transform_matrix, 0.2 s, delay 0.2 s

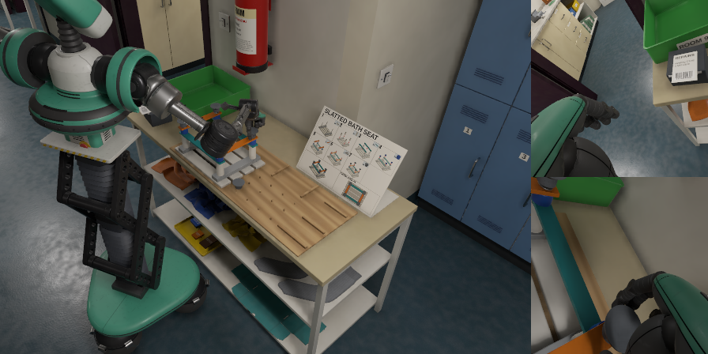R 436 -414 172, -1 -1 -100, 99 14 -1, 47, tips 15 16 124, 24 78 126, 6 78 125, -10 40 66, -22 39 60. L 328 378 331, 0 0 -100, -100 -1 0, 96, tips 15 12 123, 21 -106 124, 4 -106 125, -13 -107 122, -28 -104 102. Base. Camera -978 -984 1220, 72 26 -65, 35 -94 2
right matrix: -0.142 0.990 -0.011 0.436 0.990 0.142 -0.012 -0.414 -0.010 -0.013 -1.000 0.172; gripper: 0.047; thumb: 0.015 0.016 0.124; index: 0.024 0.078 0.126; middle: 0.006 0.078 0.125; ring: -0.010 0.040 0.066; little: -0.022 0.039 0.060
left matrix: 0.008 -1.000 -0.004 0.328 -1.000 -0.008 -0.003 0.378 0.003 0.004 -1.000 0.331; gripper: 0.096; thumb: 0.015 0.012 0.123; index: 0.021 -0.106 0.124; middle: 0.004 -0.106 0.125; ring: -0.013 -0.107 0.122; little: -0.028 -0.104 0.102
base: 0.000 0.000 0.000

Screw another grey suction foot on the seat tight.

right matrix: -0.780 0.625 -0.003 0.438 0.625 0.780 -0.006 -0.416 -0.001 -0.006 -1.000 0.174; gripper: 0.046; index: 0.024 0.078 0.125; middle: 0.006 0.077 0.125; little: -0.021 0.039 0.059
left matrix: 0.008 -1.000 -0.005 0.329 -1.000 -0.008 -0.003 0.379 0.003 0.005 -1.000 0.331
